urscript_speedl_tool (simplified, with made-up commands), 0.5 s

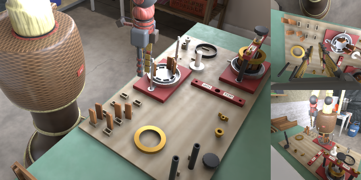R 25 571 711, 0 100 1, 40 -1 92, 22. Camera 1530, 0 69 73, 100 0 0

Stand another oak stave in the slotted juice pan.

speedl(in_tool([0.032, -0.152, 0.112, -0.01, 0.00, -0.16]), a=5)
rq_move(213)
